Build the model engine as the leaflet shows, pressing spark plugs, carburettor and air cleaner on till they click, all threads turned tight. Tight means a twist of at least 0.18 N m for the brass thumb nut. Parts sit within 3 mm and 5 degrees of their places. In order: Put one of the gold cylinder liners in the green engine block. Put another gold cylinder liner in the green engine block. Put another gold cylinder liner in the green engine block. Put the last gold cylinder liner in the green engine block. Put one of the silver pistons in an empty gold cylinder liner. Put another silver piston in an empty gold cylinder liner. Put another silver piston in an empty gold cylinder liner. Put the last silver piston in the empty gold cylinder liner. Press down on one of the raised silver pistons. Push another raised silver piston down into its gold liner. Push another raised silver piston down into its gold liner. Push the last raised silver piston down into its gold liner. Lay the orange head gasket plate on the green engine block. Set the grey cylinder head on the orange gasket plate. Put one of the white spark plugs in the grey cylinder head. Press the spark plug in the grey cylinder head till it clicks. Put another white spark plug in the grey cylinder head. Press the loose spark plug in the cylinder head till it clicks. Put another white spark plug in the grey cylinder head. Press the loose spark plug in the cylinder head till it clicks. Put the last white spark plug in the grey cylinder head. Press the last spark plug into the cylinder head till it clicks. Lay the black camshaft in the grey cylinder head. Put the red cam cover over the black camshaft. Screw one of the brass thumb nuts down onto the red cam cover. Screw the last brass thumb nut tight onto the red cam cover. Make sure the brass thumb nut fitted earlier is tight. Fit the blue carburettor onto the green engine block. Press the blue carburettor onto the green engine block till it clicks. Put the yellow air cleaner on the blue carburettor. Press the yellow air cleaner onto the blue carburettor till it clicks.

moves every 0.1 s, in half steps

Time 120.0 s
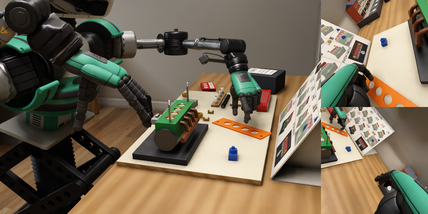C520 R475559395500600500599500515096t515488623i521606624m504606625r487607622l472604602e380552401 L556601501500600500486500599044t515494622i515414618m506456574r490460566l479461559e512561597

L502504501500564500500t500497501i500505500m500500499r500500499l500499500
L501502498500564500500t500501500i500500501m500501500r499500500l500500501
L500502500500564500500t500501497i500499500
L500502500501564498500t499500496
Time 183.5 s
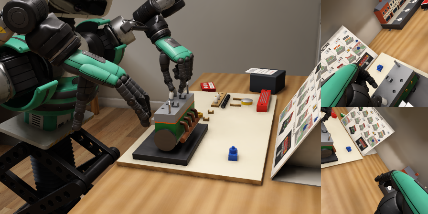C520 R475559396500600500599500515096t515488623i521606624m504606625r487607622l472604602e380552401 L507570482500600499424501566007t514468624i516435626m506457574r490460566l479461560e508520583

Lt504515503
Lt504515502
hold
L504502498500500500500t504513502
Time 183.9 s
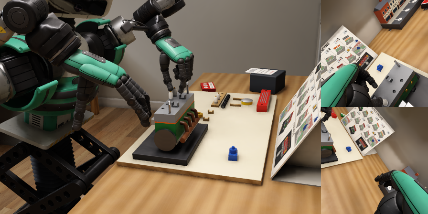C520 R475559396500600500599500515096t515488623i521606624m504606625r487607622l472604602e380552401 L507570482500600499424501566011t515472624i516435626m506457574r490460566l479461560e508520583

L503498500
L500494503500500497500
L498468509t498494499
L503446515t497490498
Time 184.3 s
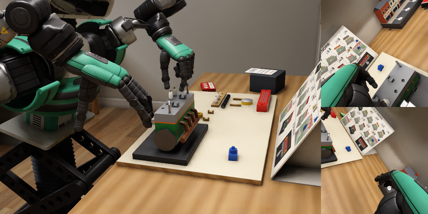C520 R475559395500600500599500515096t515488623i521606624m504606625r487607622l472604602e380552401 L507567483500600500424500566021t518482626i516435626m506457574r490460566l479461560e507519583

L522458542500502500500t497490498e489496548
L539484572500504500500
L545516587499506502500
L546538588499506502500t500499500
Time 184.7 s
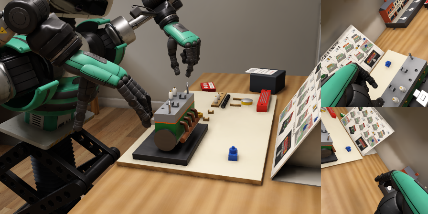C520 R475559395500600500599500515096t515488623i521606624m504606625r487607622l472604602e379551401 L514563496500600500426500568012t515473625i516435626m506457574r490460566l479461560e505523598

L545546587500506500500t500499500
L543546586501506498500e470552587
L543546586502506501500e462550580
L545544587500506500500e456552575
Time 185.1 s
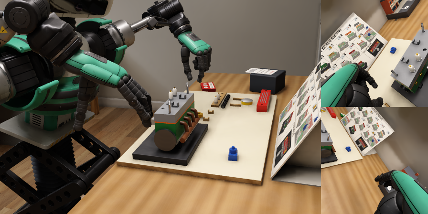C520 R475559395500600500599500515096t515488623i521606624m504606625r487607622l472604602e379551401 L524573515500600500429500571011t515472625i516435626m506457574r490460566l479461560e499535618

L545546587500506500500
L545544587500506500500
L545546587502506501500
L545546587501506498500
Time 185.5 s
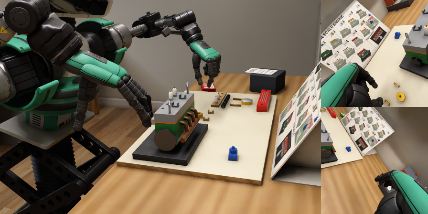C520 R475559395500600500599500515096t515488623i521606624m504606625r487607622l472604602e379551401 L534583534500600500433500574011t515472625i516435626m506457574r490460566l479461560e487546631

L545546587501506498500
L545544584500504500500
L538536573500504500500
L529530556
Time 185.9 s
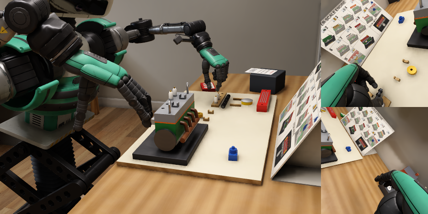C520 R475559395500600500599500515096t515488623i521606624m504606625r487607622l472604602e379551401 L544592552500600500436500577011t515472625i516435626m506457574r490460566l479461560e477552638

L516518531500502500500
hold
hold
hold
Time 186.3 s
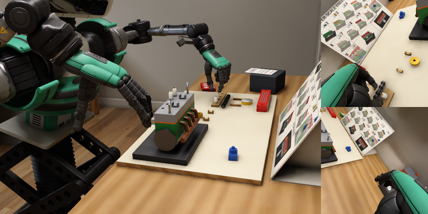C520 R475559395500600500599500515096t515488623i521606624m504606625r487607622l472604602e379551401 L546594556500600499436500577011t515472625i516435626m506457574r490460566l479461560e476553639

hold
L500508500498500499500
L502518501498500496500
L502528501498500496500
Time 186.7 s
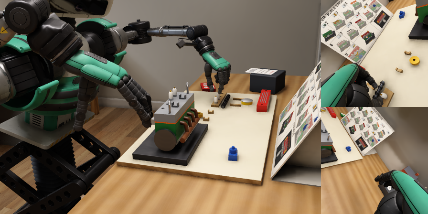C520 R475559395500600500599500515096t515488623i521606624m504606625r487607622l472604602e379551401 L546596556501600499436502577011t515472625i516435626m506457574r490460566l479461560e475554639

L500530500495500496500
L500528500
L499524502
L500518500
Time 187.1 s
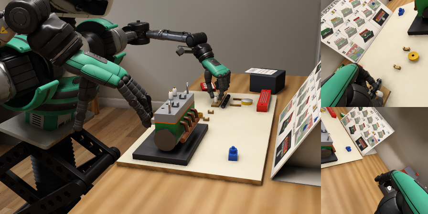C520 R475559395500600500599500515096t515488623i521606624m504606625r487607622l472604602e379551401 L546602557503600497437504577011t515472625i516435626m506457574r490460566l479461560e474555640

L500514500
hold
hold
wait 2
Lt500497500i500504500
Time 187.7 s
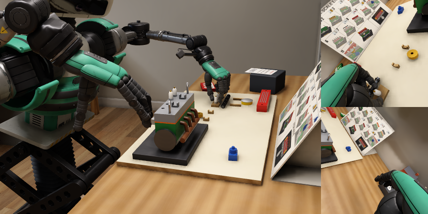C520 R475559395500600500599500515096t515488623i521606624m504606625r487607622l472604602e379551401 L546604556503600497437504577011t515472625i516435626m506457574r490460566l479461560e474555640

Lt500495500i500506500
Lt500495500i500506500
Lt500495500i501507500
Lt500495500i501507500
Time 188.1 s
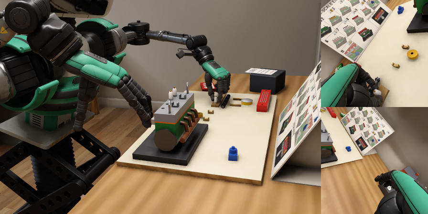C520 R475560395500600500599500515096t515488623i521606624m504606625r487607622l472604602e379551401 L546604556503600497437504577003t515467625i516441626m506457574r490460566l479461560e474555640

Lt500495500i501507500
Lt500496499i500505498
Lt500490496i501510495m500500498r500499498l500500498
Lt501485494i502515493m500500497r500500497l501500497
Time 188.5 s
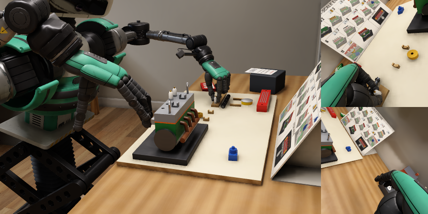C520 R475560395500600500599500515096t515488623i521606624m504606625r487607622l472604602e379551401 L546604556503600497437504577001t515466625i516444626m506457574r490460566l478461560e474555640

Lm500500497
L500498500t502485495m500500497r500500497l501499497
L500486500m500500497r500500497
L498470499m500500497r500500497l501500498
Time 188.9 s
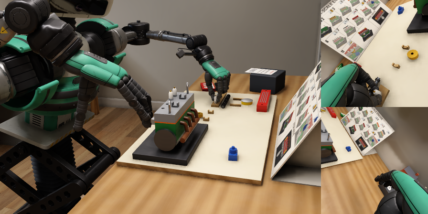C520 R475560395500600500599500515096t515488623i521606624m504606625r487607622l472604602e379551401 L546604557503600497437504577000t515465624i516444625m507457570r490460563l479461556e474555640

L495446493500498500500m500500497r500500497l500500498
L492424485
L481414466500496500500m500500497r500500497l500500498
L471418447500492500500
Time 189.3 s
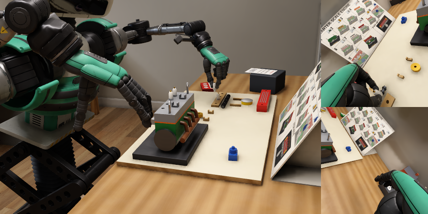C520 R475559395500600500599500515096t515488623i521606624m504606625r487607622l472604602e379551401 L544588553503600497435505576000t515465624i516444625m507457567r491460559l479460554e476553639

L464434431500490500500m500500497r500499498l500499498
Re500502500 L456450422500490500500e546468470
L453460416500490500500e549462463
L452462413500490500500m500499499r499499499l500499499e555456452
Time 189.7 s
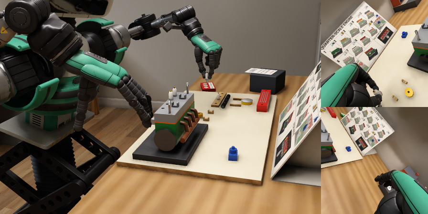C520 R475559395500600500599500515096t515488623i521606624m504606625r487607622l472604602e380552401 L535576536504600497429505571000t515465624i516444625m507456564r491459557l479459552e485546633

L451466412500492503500e555450447
L451466412500492500500
L451466412500490500500m500499499r500498499
L451464412499490502500
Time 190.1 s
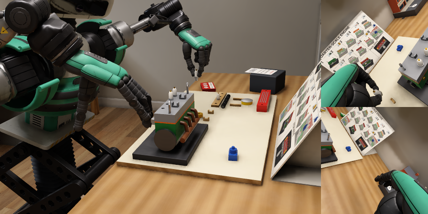C520 R475559395500600500599500515096t515488623i521606624m504606625r487607622l472604602e380552401 L524569517504600498425504566001t515465624i516444625m507455563r490458556l478459551e498535619

L452464413499490502500e538442414
L452466413500492500500e527438408
L452466413498492499500e518440403
L452466413498490499500
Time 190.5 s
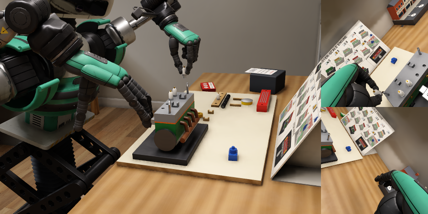C520 R475560395500600500599500515096t515488623i521606624m504606625r487607622l472604602e380552401 L513561497504600498420505560001t515465624i516444625m507455563r490457556l478459551e504522599

L452466413500490500500
L451472412500492500500
L452494413498492499500e488464399
L454522420498490499500e486474405
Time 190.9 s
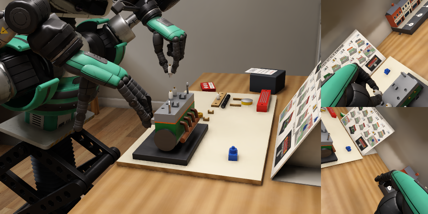C520 R475560395500600500599500515096t515488623i521606624m504606625r487607622l472604602e380552401 L503556478504600498416505554001t515465624i516444625m507455563r490457556l478459551e504512576

L466554443500492500500e495496425
L482576469e504514451
L493568489499498502500
L498544499
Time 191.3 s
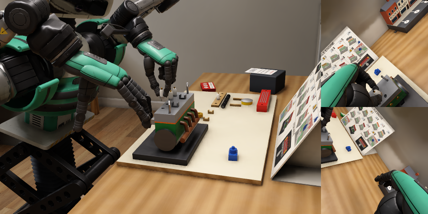C520 R475560395500600500599500515096t515488623i521606624m504606625r487607622l472604602e380552401 L498570469504600498414504551001t515465624i516444625m507455563r490457556l478459551e504514564

L499520502498500499500
hold
hold
hold
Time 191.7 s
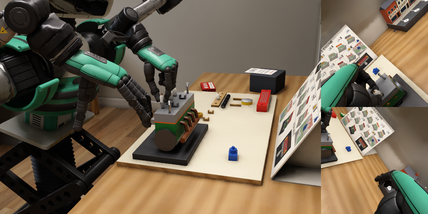C520 R475559395500600500599500515096t515488623i521606624m504606625r487607622l472604602e380552401 L498572469504600498414505551001t515465624i516444625m507455563r490457556l478459551e504514563

L502500501
hold
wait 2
L502500501
hold
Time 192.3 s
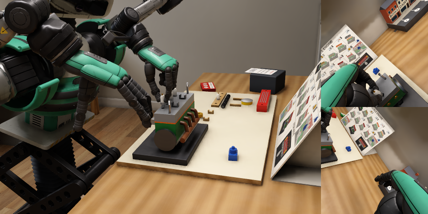C520 R475560395500600500599500515096t515488623i521606624m504606625r487607622l472604602e380552401 L498572470504600498414505551001t515465624i516444625m507455563r490457556l478459551e504514564

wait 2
L498502499t503485495
L498504499
L500506500
L500508500
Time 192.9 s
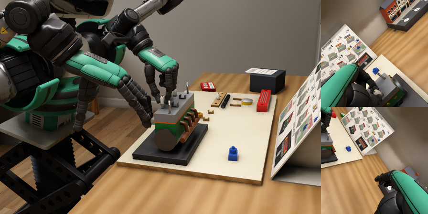C520 R475560395500600500599500515096t515488623i521606624m504606625r487607622l472604602e380552401 L498573469504600498414505551001t516465624i516444625m507455563r490457556l478459551e504515563

L500508500
L500510500
hold
L500502500
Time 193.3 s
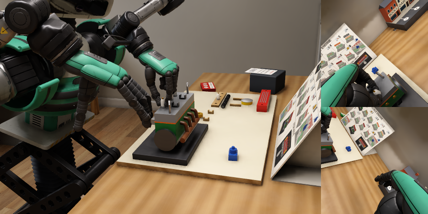C520 R475560395500600500599500515096t515488623i521606624m504606625r487607622l472604602e380552401 L498575469504600498414505551001t516465624i516444625m507455563r490457556l478459551e505515563

hold
hold
Lt501492498i501507498
Lt500501500i500501500
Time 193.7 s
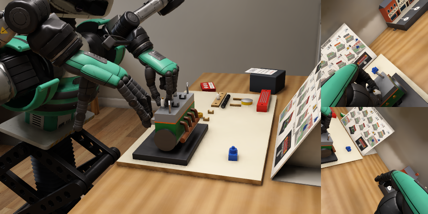C520 R475560395500600500599500515096t515488623i521606624m504606625r487607622l472604602e380552401 L498575469504600498414505551001t516465624i516444625m507455563r490457556l478459551e505515563

Li500499500
Lt500502500i500499500
Lt500502500i500498500
L499498502t500503500i499497500
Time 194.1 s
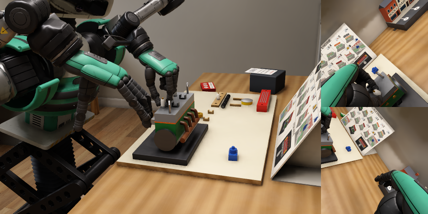C520 R475560395500600500599500515096t515488623i521606624m504606625r487607622l472604602e380552401 L498575469504600498414505551004t516468624i516442626m507455563r490457556l478459551e505516563

L499492502t500506500i499492499m500502503r500501504l500500502
L500484500t499504500i499493500m500501503l500501503
L500474500t499502500m500501508r500502507l501502506
L501468498502500501500i500499500m500500505
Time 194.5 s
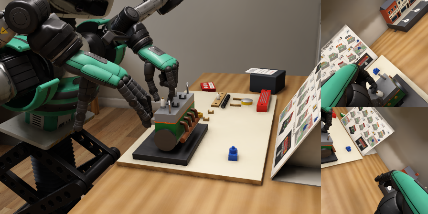C520 R475560395500600500599500515096t515488623i521606624m504606625r487607622l472604602e380552401 L498571469504600498414505551012t515472624i515434626m507456568r490459561l479460555e504515563

L512474492503500505500m500500503r500500503l500500503
L520484485503500505500m499500502r500500502l500500502e499500494
L519498487503500505500m499500502r500500502l500500502e499500494
L512506492
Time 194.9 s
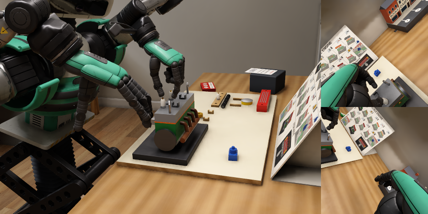C520 R475560395500600500599500515096t515488623i521606624m504606625r487607622l472604602e380552401 L501568467501600500414500551011t515472624i515435625m506456570r490459564l479460558e504514562

L504506498m500500502
Lm500500502r500501501l500500501
Lm500500502
Lm500500502
L500502500
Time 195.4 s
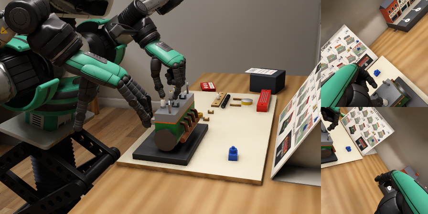C520 R475560395500600500599500515096t515488623i521606624m504606625r487607622l472604602e380552401 L502569467500600500414500551011t515472624i515435625m506457573r490460566l478461559e504515562

L500506500
L500512500
L500518500
L502522501
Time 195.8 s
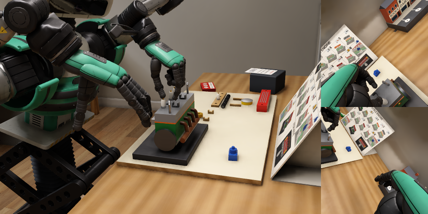C520 R475559395500600500599500515096t515488623i521606624m504606625r487607622l472604602e380552401 L501570467500600500414500551009t514470624i515435625m506457574r490460566l478461560e505515562

L502528501
L503532500t501503501
L503534500
L504534501t502504502
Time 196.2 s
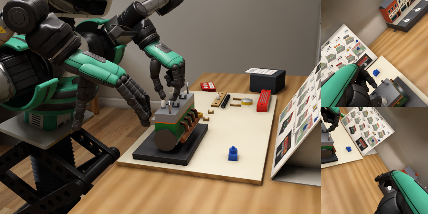C520 R475559396500600500599500515096t515488623i521606624m504606625r487607622l472604602e380552401 L501570467500600499414500551008t514469622i515435625m506457574r490460566l478461560e505516562

L504536501t502505503
Lt503506503
L506538499t503507503
L506538499t503508503
Lt503508503
Lt503509504
hold
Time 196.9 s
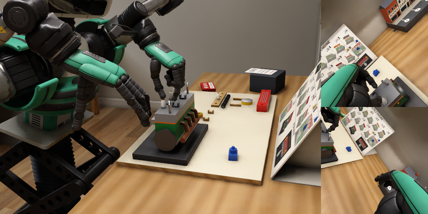C520 R475559396500600500599500515096t515488623i521606624m504606625r487607622l472604602e380552401 L501570467500600499414500551008t514469624i515435625m506457574r490460566l478461560e505516562

Lt504510503
Lt504511503
hold
L505502497500500500500t504511502
L504500498501500498500t504512502
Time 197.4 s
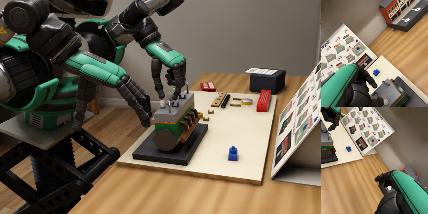C520 R475560395500600500599500515096t515488623i521606624m504606625r487607622l472604602e380552401 L502569467499600500414499551015t517476626i515435625m506457574r490460566l478461560e505516562

L500498500
L498472506t501503500
L502448510t499499500
L514436530500502500500t497493499
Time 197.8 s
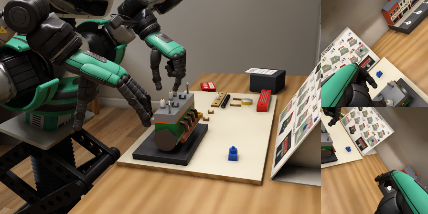C520 R475559395500600500599500515096t515488623i521606624m504606625r487607622l472604602e380552401 L502562468500600500414500551019t518480626i515435625m506457574r490460566l478461560e504514563

L528442554500504500500t497492498e498488561
L537476575500504500500e505502582
L540510586500504500500t499496499e510522591
L542530587500504500500e510536594
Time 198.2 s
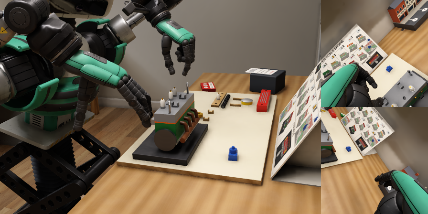C520 R475559395500600500599500515096t515488623i521606624m504606625r487607622l472604602e380552401 L510559485501600500416501554011t515472625i515435625m506457574r490460566l478461560e505515580

L540536586502504501500e504540595
L540538586502504501500e497544594
L539538587500506500500e487546593
L540538586
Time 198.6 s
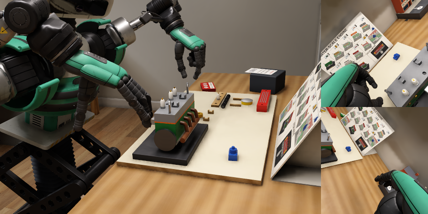C520 R475559395500600500599500515096t515488623i521606624m504606625r487607622l472604602e380552401 L520567504501600500418501557011t515471625i515435625m506457574r490460566l478461560e504525601

L540538586502504501500
L540540586502504501500
L540538586500504500500
L540538586500504500500
